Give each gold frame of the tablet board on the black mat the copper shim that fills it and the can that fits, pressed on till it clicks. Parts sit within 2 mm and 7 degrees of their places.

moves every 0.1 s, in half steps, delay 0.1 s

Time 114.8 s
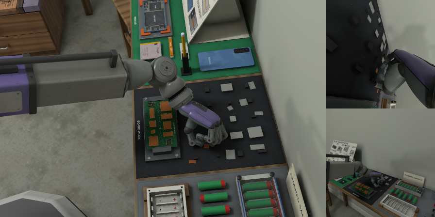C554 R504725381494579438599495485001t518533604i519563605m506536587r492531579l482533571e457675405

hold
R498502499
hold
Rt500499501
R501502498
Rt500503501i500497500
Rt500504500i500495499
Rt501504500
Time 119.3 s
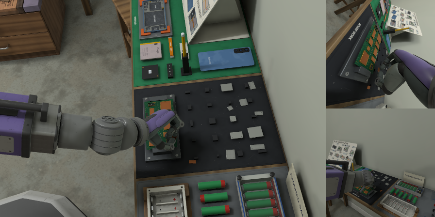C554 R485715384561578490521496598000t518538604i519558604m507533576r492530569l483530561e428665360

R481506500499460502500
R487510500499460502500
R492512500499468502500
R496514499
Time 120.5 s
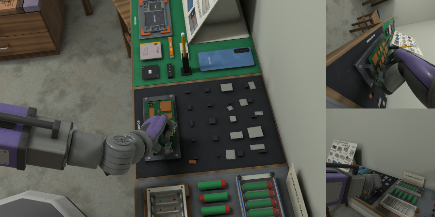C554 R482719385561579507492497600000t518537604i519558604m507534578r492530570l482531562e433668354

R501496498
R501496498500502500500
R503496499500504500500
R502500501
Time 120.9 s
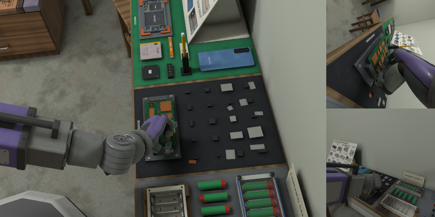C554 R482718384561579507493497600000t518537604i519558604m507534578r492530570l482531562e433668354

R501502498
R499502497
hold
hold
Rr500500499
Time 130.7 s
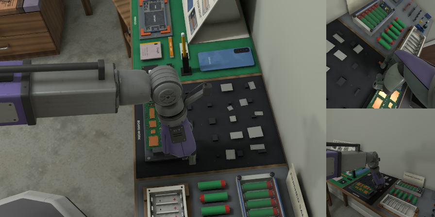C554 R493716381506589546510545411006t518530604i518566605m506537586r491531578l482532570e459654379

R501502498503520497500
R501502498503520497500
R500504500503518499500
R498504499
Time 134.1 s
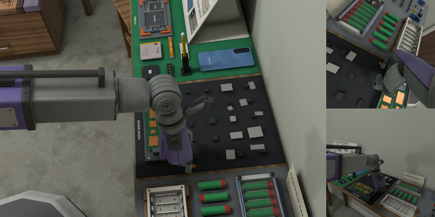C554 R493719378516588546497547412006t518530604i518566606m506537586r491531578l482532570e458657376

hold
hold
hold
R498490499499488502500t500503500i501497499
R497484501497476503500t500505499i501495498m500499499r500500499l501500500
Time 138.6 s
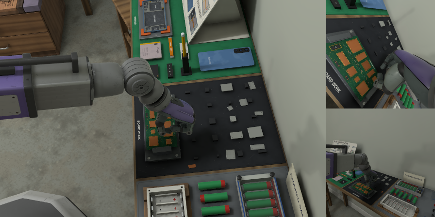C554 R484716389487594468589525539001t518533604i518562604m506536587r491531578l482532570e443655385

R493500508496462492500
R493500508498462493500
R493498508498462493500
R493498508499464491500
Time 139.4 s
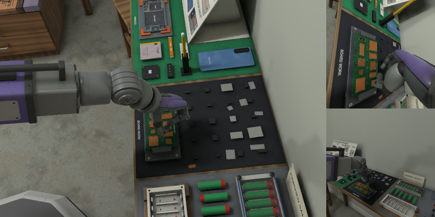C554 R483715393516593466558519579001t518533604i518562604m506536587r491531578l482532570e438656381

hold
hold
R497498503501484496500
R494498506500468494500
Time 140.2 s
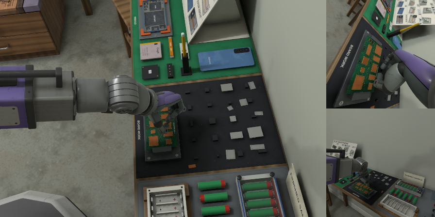C554 R482715396532591474533515593001t518533604i518562604m506536587r491531578l482532570e437657378

R493500508502462492500
R493502508504462493500
R494504505504464493500
R497506503504466493500
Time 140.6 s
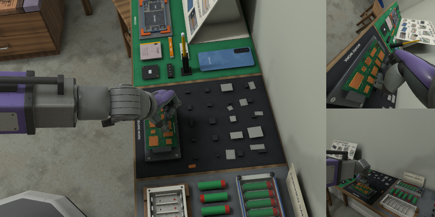C554 R481716398543589486507512599001t518533604i518562604m506536587r491531578l482532570e437658374

R497508501503478497500
R498512499
R498512499500498500500
R500508500
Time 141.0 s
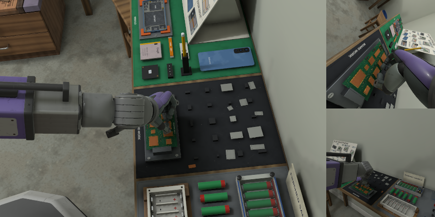C554 R481718399546589494494510599001t518533604i518562604m506536587r491531578l482532570e439661372

R499504504
R498500506
R498498506
R500498506
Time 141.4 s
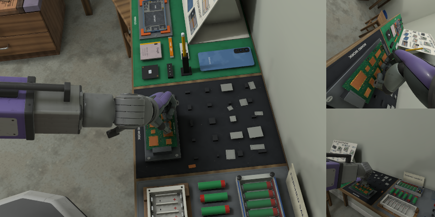C554 R481719400546588494494511599001t518533604i518562604m506536587r491531578l482532570e439662373

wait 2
R498498499
hold
Rt500498500i500502501
R500492500
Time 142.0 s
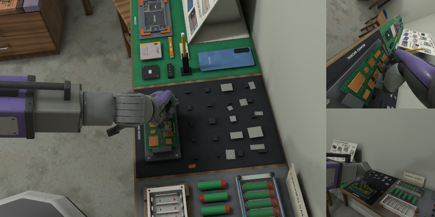C554 R481719401546588494494511599001t518533604i518562604m506536587r491531578l482532570e439662373

R501486498500502500500
R500482494501510498500
R501484490503522497500
R508488482503530497500
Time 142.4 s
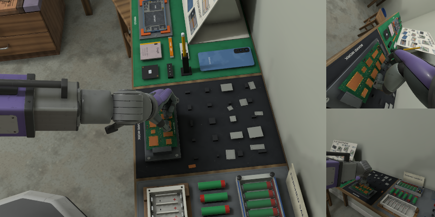C554 R481716400546588492499510599004t518531604i518564605m506536587r491531578l482532570e438660373

R512492474504534495500
R513496471502536494500
R512498468502538494500
R512498468502538494500
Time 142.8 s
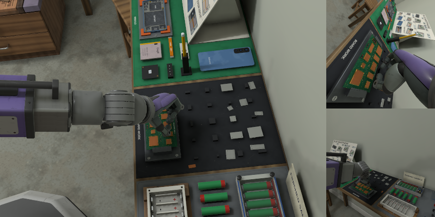C554 R484715394545587482524508597004t518531604i518564605m506536587r491531578l482532570e434660372

R512498468502538492500
R513498471500538492500
R513498471500536494500
R513498471500536494500
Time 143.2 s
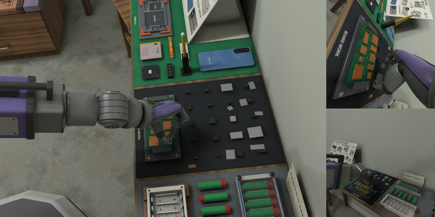C554 R487715387543586471551504586004t518531604i518564605m506536587r491531578l482532570e431661373

R512500468498538493500
R512500468498538493500
R513498471498538493500
R513498471497538495500
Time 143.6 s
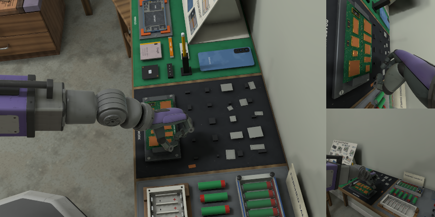C554 R490715380536583458575501567004t518531604i518564605m506536587r491531578l482532570e430662376

R513500471497538495500
R512500468495538494500
R512498468495538494500
R514500469495538494500
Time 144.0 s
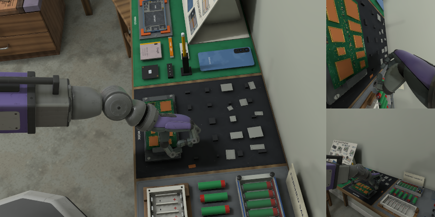C554 R492715374527582449588500547004t518531604i518564605m506536587r491531578l482532570e432663378

R513506471495538494500
R510514476494538494500
R506516481494536494500
R503512490497522497500
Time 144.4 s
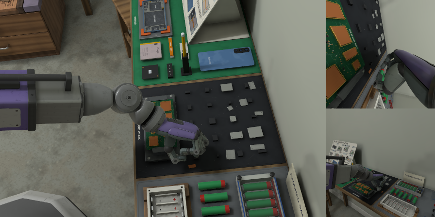C554 R494717368515579441598496521004t518531604i518564605m506536587r491531578l482532570e436666383

R501508496
R499504497499502502500
hold
hold
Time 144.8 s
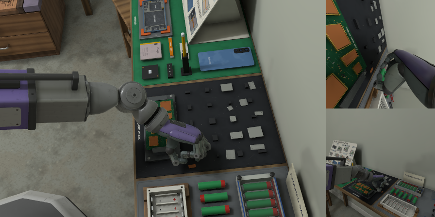C554 R494719368511579439599496514004t518531604i518564605m506536587r491531578l482532570e439669385

R500510500
R500522500
R498528499
R499524497
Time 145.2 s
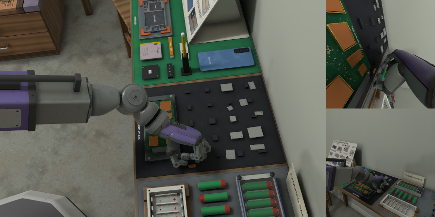C554 R494722368511579439599496514004t518531604i518564605m506536587r491531578l482532570e439671385

R499516497
R499510497
R500504500
hold
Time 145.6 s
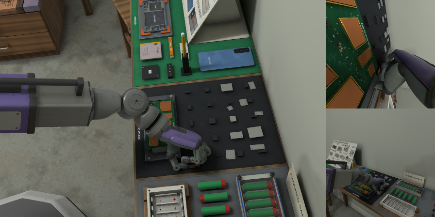C554 R494725368511579439599496514004t517531604i518564605m506536587r491531578l482532570e439674385

hold
Rt500503500i500496499
Rt500505500i500495499
Ri501495499
R499502497i501495499
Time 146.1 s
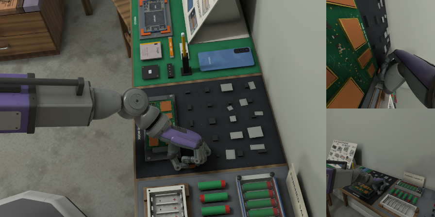C554 R495725368512579440599496514000t517535604i518562605m506536587r491531578l482532570e439674385

Ri501495499
Rt501502500i501495499
Rt500499499i500498498m500500499
Rt501500498i501496497m500499496r500499496l501500497
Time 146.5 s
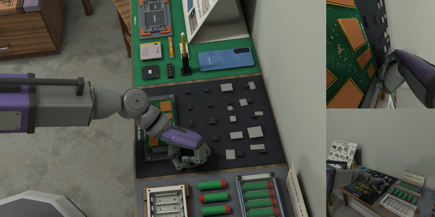C554 R495725368512579440599496514000t517536604i518561605m506536587r491531578l482532570e439674385

Ri501496498m500498496l501499496
R498500499t501502499m500498496r500499496
R498496499t500502500m500498496r500499496l501499496
R498494499m500498496r500499496
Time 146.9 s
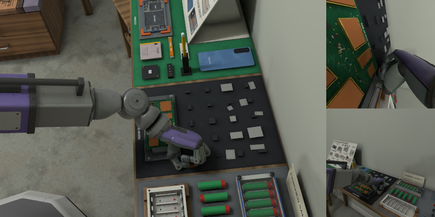C554 R495725368512579440599496514000t518536603i519561604m506534582r492530574l482531566e439674385

R498482499m500499496r500499496l501500497
R499468497r500500496
R499466497i500498499m500501499l501500500
R501480498t500500501i500499500m500504509r500502507l499502508
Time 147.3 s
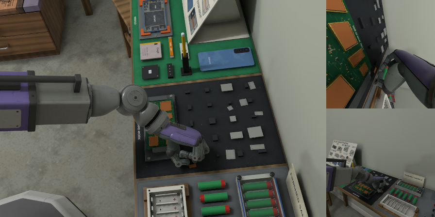C554 R494721368511579440599496514000t518537603i519557603m507533578r492530570l483531562e439671385

R500492500t500503501i501497500
Rt500504501i501496500
Rt500501500i500501500
R499498497t500495500i498507501
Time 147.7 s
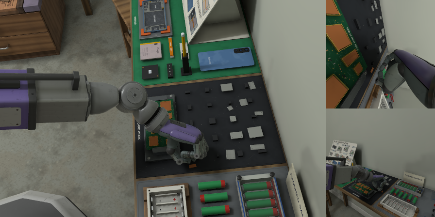C554 R494719368511579439599496514000t518540604i520554603m507537587r492532578l482533570e439669385

R499496497t500491501i498510502
R501494498
R500494500t500496500
hold
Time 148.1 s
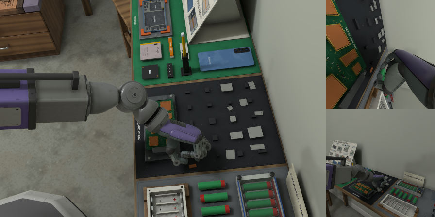C554 R495719368511579439599496514003t518532605i518564605m507537587r492532578l482533570e439669385

R498500499
R499502497
hold
hold
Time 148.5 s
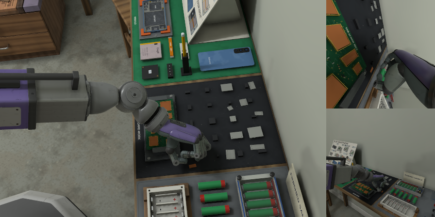C554 R494719368511579439599496514004t518531604i518564605m507537587r492532578l482533570e439669385

R500510500500496500500
R502524501500490500500
R500528500
R500522500501496498500
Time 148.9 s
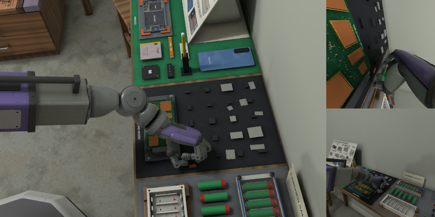C554 R495722368514579440598497518004t518531604i518564605m507537587r492532578l482533570e439671384

R500516500
R499512497
hold
hold
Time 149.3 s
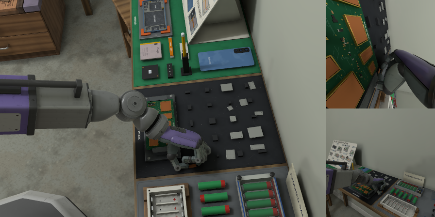C554 R495725368515579440598496519004t517532603i518564605m507537587r492532578l482533570e438675384

R501502498
Rt501499501
Rt500501501i500498500
Rt501504500i501495499
hold
Rt501504500i501495499
Ri501495499
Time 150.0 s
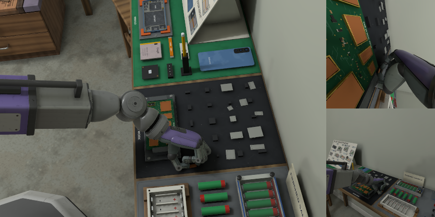C554 R495725368515579440598496519000t517535604i518562605m507537587r492532578l482533570e438675384

hold
Rt500502500i500495499
Rt500499500i500499499
Rt501501499i501497498m500498497r500499497l501499498
Rm500498496r500499496l501499496
Rt501502499i501496498m500498496r500499496
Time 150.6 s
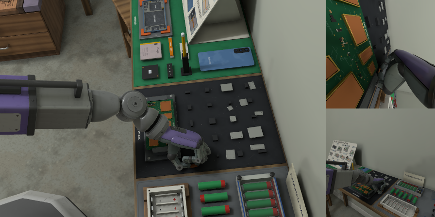C554 R495725368515579440598495519000t517536603i519561604m507535584r492531576l482532568e438675384

Rm500498496r500499496l501499496
Rm500498496r500499496l501500496
Rm500499496r500499496
Rm500499496r500499496l501500498
Ri501495498r500500496
Rt501503499m500500497l501500499
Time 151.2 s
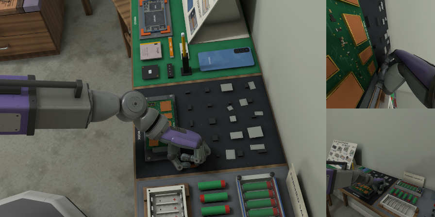C554 R495725368515579440598495519000t517536603i519561604m507533576r492530568l483531561e438675384

R498500499m500500497r500500497l501500499
Rm500500497r500500496l501500499
Rm500500497l501500499
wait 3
R498498499
R498496499
R498494499r499500498
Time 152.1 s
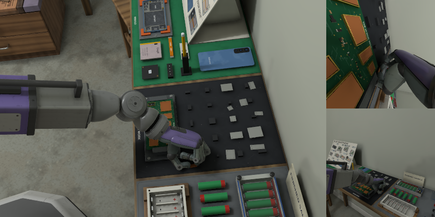C554 R495725368515579440598496519000t518535604i519560604m507533573r492529566l483531559e438674384

R499490497t500502499i500497499m500500502r499500500l500500502
R499486497m500500503r499500501l500500503
R501476498m500500504r500500502l501500504
R500470500m500501503l501500503
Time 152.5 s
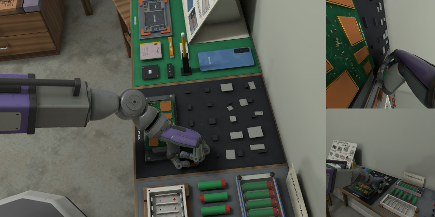C554 R495722368515579440598496519000t518535604i519560605m507533576r492529568l483531561e438672384

R498476499
R498488499
hold
R501498498m500500501r499500500l500500502
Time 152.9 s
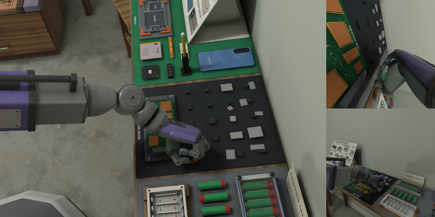C554 R495719368515579440598496519000t518535604i519560605m507534577r492529569l483531562e438669384

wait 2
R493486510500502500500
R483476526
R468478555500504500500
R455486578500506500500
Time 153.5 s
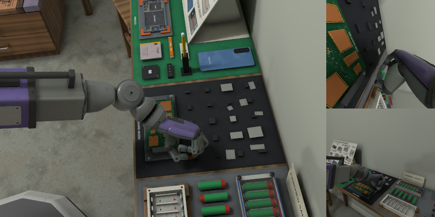C554 R493716372514579440598496518000t518535604i519560605m507533578r492529570l482531563e435666389

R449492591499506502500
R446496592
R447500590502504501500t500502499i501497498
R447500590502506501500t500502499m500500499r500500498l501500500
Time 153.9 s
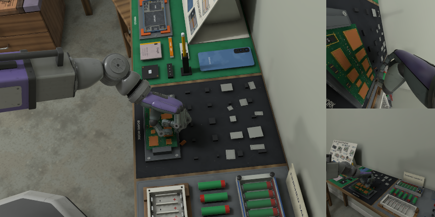C554 R481715391512578439599496515000t518537603i519557603m507533578r492529570l482531563e426665406

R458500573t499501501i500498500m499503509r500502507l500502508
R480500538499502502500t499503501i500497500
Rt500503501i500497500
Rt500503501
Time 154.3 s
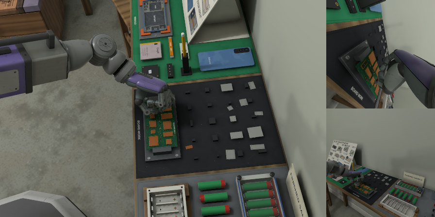C554 R474715403510578439599496512000t517540604i520554603m506536586r492531577l482532569e422666415

Rt500499500i499503501
R504498487509498505500t500495500i499506501
R513498471521494513500t500492501i499509502
R525496447529492520500t500490500i498510501
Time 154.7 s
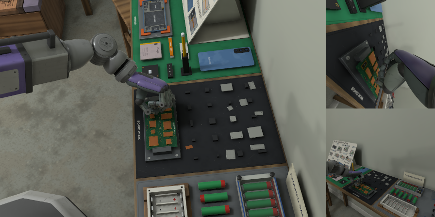C554 R475715402509581442599499513000t517538604i519558604m506536587r492531578l482532570e424663410

R535494429531494520500t500489500i499510501
R540494420531496520500t499489501i498510500
R540494418531496520500t499489503i499511501
R534494433529496520500t499493501i499508500
